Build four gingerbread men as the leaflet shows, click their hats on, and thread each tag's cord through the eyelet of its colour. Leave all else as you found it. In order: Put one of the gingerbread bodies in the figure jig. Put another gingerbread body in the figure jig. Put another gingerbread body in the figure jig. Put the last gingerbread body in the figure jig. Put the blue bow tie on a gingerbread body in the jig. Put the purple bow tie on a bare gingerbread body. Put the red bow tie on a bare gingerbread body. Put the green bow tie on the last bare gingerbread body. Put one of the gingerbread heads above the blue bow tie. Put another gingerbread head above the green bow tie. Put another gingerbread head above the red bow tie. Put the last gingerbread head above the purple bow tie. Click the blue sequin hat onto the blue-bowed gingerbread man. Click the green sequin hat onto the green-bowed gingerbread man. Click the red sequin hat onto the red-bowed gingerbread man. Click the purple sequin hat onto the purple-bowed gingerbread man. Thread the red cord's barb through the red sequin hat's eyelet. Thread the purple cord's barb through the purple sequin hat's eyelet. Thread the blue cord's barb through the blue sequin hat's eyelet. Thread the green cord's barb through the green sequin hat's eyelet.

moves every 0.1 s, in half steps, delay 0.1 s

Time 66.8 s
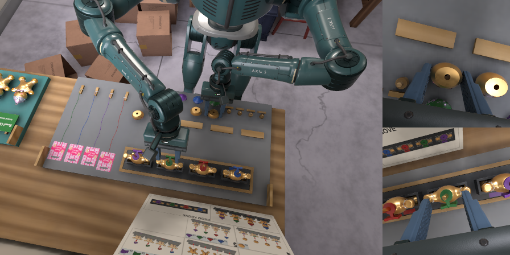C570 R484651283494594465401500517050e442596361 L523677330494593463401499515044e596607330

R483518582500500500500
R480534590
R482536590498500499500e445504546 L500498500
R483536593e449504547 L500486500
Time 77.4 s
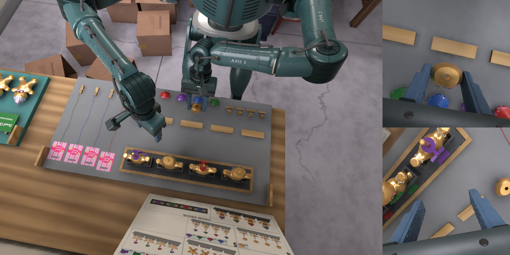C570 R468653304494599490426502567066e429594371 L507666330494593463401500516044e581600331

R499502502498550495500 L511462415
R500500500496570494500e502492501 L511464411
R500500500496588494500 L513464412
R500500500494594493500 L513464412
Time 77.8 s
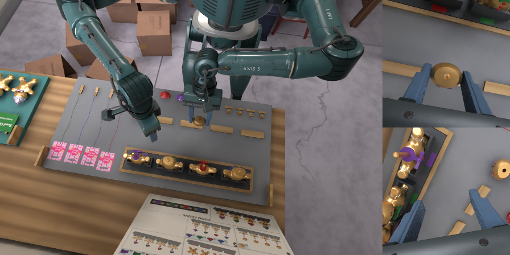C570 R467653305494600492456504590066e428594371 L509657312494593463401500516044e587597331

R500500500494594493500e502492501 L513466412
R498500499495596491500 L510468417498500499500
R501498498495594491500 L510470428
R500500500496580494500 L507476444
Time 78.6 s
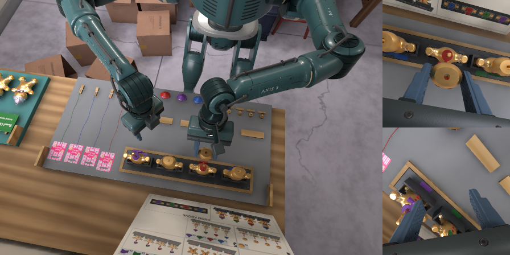C570 R467654306493600493568509572066e428592372 L513645284493593463401500517044e586596332

R473520543512528499500
R469524545513532501500 L502500501501500498500
R468526547514532502500
R468530547514532502500
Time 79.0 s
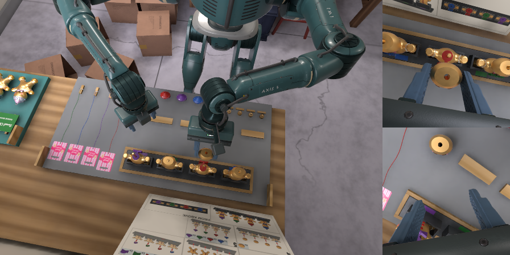C570 R461658315494600503582504556066e424594376 L513645284494593463401500517044e586596332

R469534545514532502500e480508520
R471534542512532503500e483506519
R474532539512528503500 L500502500
R479526532510522502500
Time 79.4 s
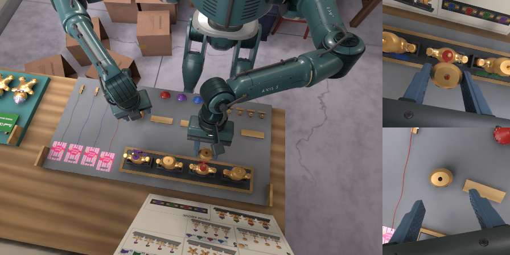C570 R454665325494599514594500535066e419596380 L513645284494593463401500517044e586596332

R486518522506514501500
R493510512504508502500
hold
hold
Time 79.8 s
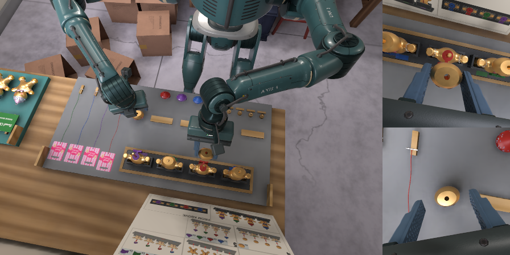C570 R451669330495598520597500523066e417598382 L513645284494593463401500517044e585596332

hold
R499516497500496500490 L496500479e488498501
R500532496501494498500 L493502462498500499500e475500502
R502536496501494498500 L491506466496500498500
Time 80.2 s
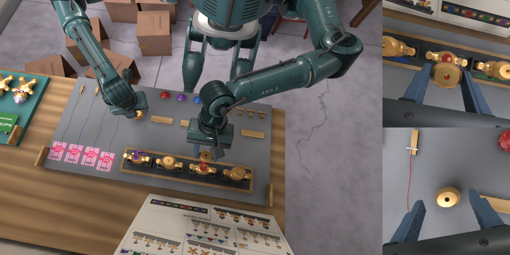C570 R451673330495598520597500525056e418599381 L512645280494593463401501516044e583596332

R500528500 L494508478
R500522500 L498508490
R500522500500500500460 L501510498
R500514500500500500460 L500514500
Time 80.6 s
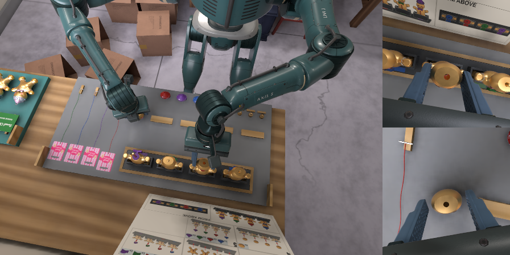C570 R451678330495598520596500526052e418601381 L511647277495592461401501516044e581597332

R500504500500500500460 L500516500
R500502500500500500490 L500524500
R500502500500500500490 L500530500
R500502500500500500490 L500534500
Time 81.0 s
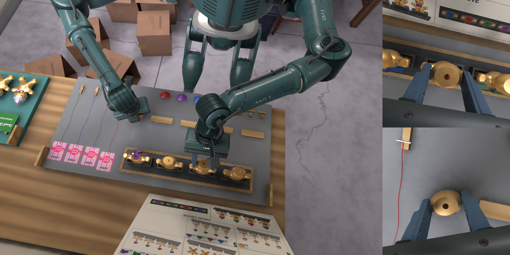C570 R451679330495598521596500526044e418602380 L511652277495592461401501516044e581600331

L498532499
L498518499
R500500500
R500488500
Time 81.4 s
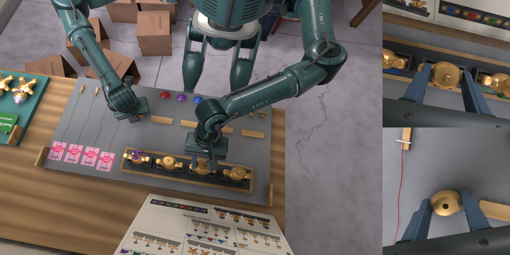C570 R451679330495598521596500526044e418602380 L511656277495592461401501516044e581602331

R500474500
R500460500
R499452497500498500500
R502450486496490498500
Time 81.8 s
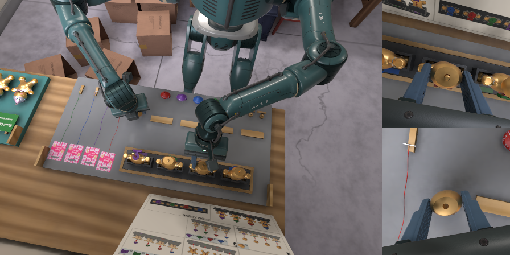C570 R451671329495598520596500527044e417599382 L511656277495592461401501516044e581602331

R506452472493480497500e508474497 L500502500
R509462465491474496500
R509472460488470497500
R510478458486470496500
